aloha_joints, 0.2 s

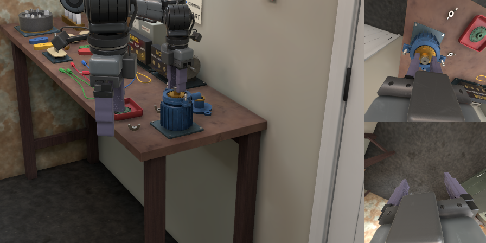R joints -34 98 14 101 -69 3 105, 363 -552 1175, 0 0 -100, 0 -100 0, 94. L joints 8 0 -4 82 -71 -89 -62, 421 155 957, 0 0 -100, -68 73 0, 30. Torso joints 768. Base. Camera 557 -1520 1622, -6 90 -42, 100 8 1
[0.141, 0.007, -0.062, 1.427, -1.247, -1.554, -1.085, 0.32, -0.597, 1.715, 0.253, 1.759, -1.207, 0.053, 1.830, 1.00, 0.768, 0.000, 0.000, 0.000]

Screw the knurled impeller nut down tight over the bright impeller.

[0.118, -0.006, -0.055, 1.453, -1.151, -1.570, -0.976, 0.37, -0.595, 1.714, 0.252, 1.760, -1.208, 0.052, 1.830, 1.00, 0.768, 0.000, 0.000, 0.000]
